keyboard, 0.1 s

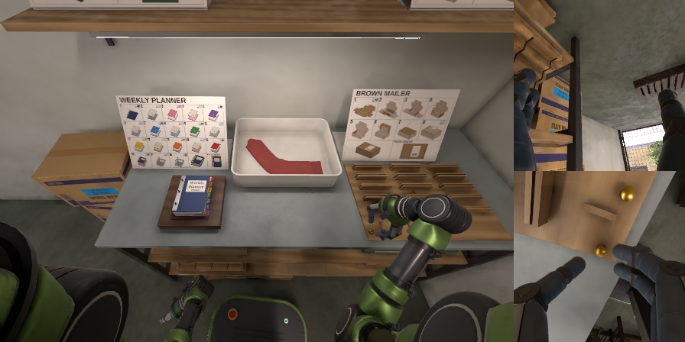R 401 666 274, 0 100 -1, 41 -1 -91, 30, tips 0 -24 146, 12 23 146, -12 23 147. L -351 1062 89, -48 87 14, -52 -16 -84, 126, tips 0 75 145, 12 -74 147, -12 -74 147. Base. Head 6 53. Camera 1522, 0 80 61, 100 0 0

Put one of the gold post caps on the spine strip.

R> a1
